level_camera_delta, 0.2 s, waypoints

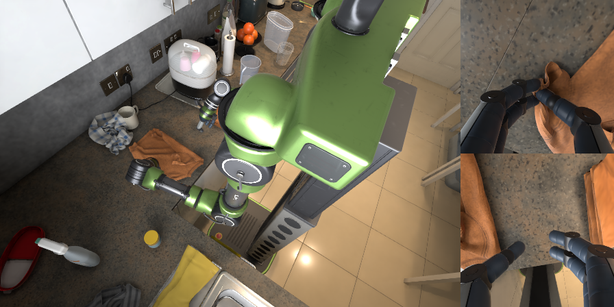R -45 881 709, -11 99 7, 62 1 78, 30, tips 0 -24 146, 12 23 147, -12 23 147. L -255 974 455, -1 100 0, 9 0 100, 0, tips 0 7 144, 12 -4 146, -12 -3 147. Base. Camera 1903, 7 84 54, 100 -9 0

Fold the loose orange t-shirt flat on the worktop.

R500499500500499500499t500500500i500500500m500500500 L500480500500500500500t500473483i500522487m500524486 B500501500
